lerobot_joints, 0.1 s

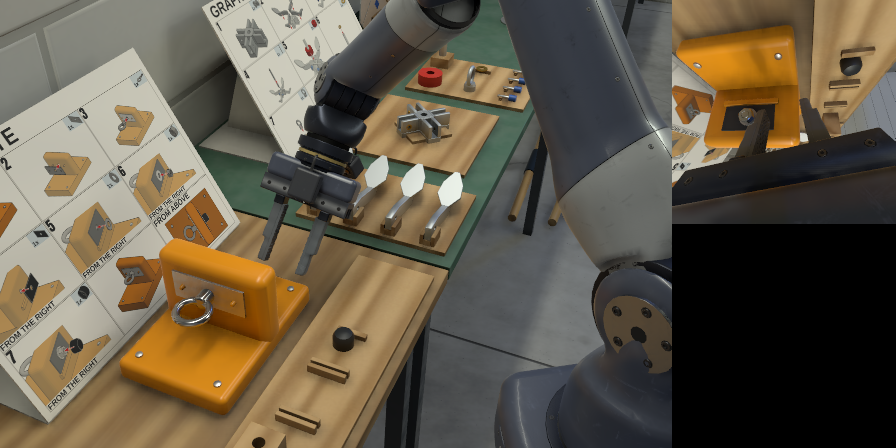R joints 65 48 87 39 65 28, 354 -329 92, 44 43 -79, -84 50 -20, 40. Torso joints 516. Base. Camera 410 379 666, -14 -79 -59, -98 17 -1
{"j1.pos": 65.2, "j2.pos": 48.1, "j3.pos": 87.1, "j4.pos": 39.5, "j5.pos": 65.2, "j6.pos": 27.9, "grip.pos": 36, "t1.pos": 516.3, "forward.pos": 0.0, "left.pos": 0.0, "turn_left.pos": 0.0}

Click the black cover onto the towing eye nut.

{"j1.pos": 62.3, "j2.pos": 43.1, "j3.pos": 93.1, "j4.pos": 34.3, "j5.pos": 56.2, "j6.pos": 32.8, "grip.pos": 36, "t1.pos": 516.3, "forward.pos": 0.1, "left.pos": -0.1, "turn_left.pos": 0.0}
